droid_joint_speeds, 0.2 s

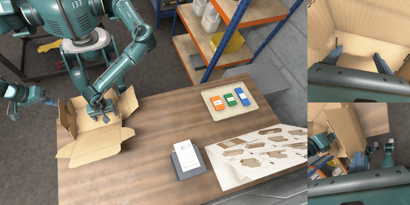R joints 94 56 -94 110 -69 65 -123, 426 -141 976, -1 50 -86, -14 -86 -50, 0. L joints 94 15 -111 81 97 -71 66, 494 41 865, 1 0 -100, 3 -100 0, 88. Torso joints 377. Base. Camera 849 170 1623, -43 15 -89, 28 96 2

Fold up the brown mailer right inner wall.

[0.00, -0.40, 0.03, 0.01, -0.15, -0.13, 0.44, 1.00, 0.00, 0.00, 0.00, 0.00, 0.00, 0.00, 0.00, 0.20, 0.000, 0.000, 0.000, 0.00]
